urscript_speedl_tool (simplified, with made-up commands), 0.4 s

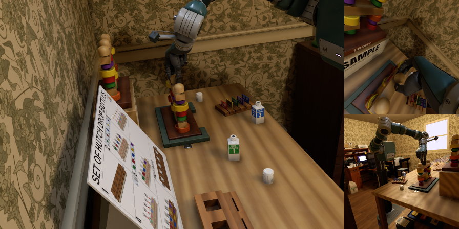R -29 390 1033, -3 100 -1, -36 0 93, 36, tips 15 20 124, 24 72 126, 6 72 125, -10 42 57, -22 41 51. Base. Camera 572, -5 45 89, 100 10 0

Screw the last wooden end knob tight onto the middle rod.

speedl(in_tool([0.002, 0.002, 0.001, 0.04, -0.01, -2.11]), a=5)
rq_move(146)
set_thumb([0.000, 0.000, 0.000])
set_index([0.000, 0.000, 0.000])
set_middle([0.000, -0.002, 0.000])
set_ring([0.000, -0.001, 0.009])
set_little([0.001, -0.001, 0.008])
set_base([0.000, 0.000, 0.000])
